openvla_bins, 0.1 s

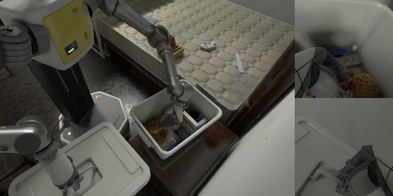R -244 275 598, -1 61 79, 63 62 -47, 3, tips 17 40 134, 25 58 136, 6 59 135, -11 47 60. L 97 152 1005, -72 47 51, -49 -86 11, 23, tips 15 -31 134, 25 -68 134, 7 -70 135, -11 -43 71. Base. Camera 993, 1 -61 -79

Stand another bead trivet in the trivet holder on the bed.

128 128 128 128 128 128 0 128 128 128 128 128 128 128 128 128 128 128 128 127 129 128 137 125 117 54 128 128 128 128 127 129 128 128 128 128 128 128 128 128 128
